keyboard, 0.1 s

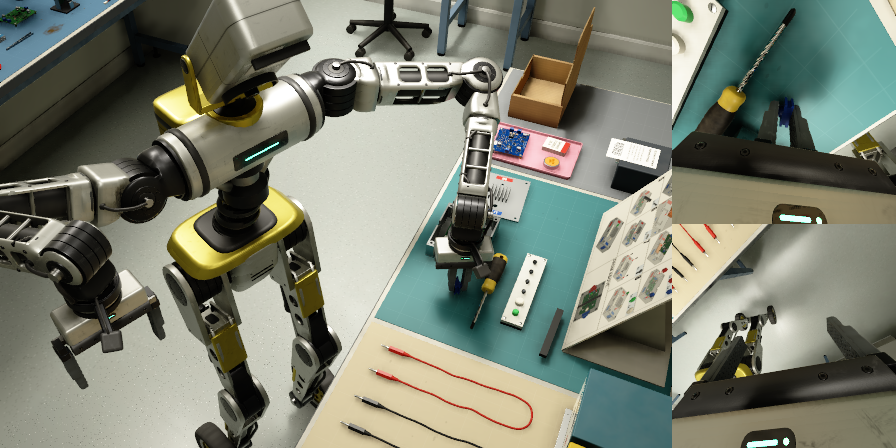R -318 806 553, 0 100 0, -76 0 -65, 110. L 231 1128 938, -1 100 0, -100 -1 -2, 16. Base. Camera 2005, -2 71 70, 100 2 0

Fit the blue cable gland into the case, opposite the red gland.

L> r9 e1 x6
